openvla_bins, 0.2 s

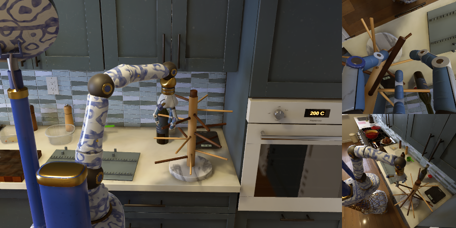R -17 43 1486, -2 91 41, -63 -33 70, 46, tips 0 -31 147, 27 16 147, -27 15 147. Base. Camera 906, 1 -92 -38

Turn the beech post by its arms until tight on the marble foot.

118 118 147 150 162 157 82 128 128 128 128 128 128 128 128 128 128 128 128
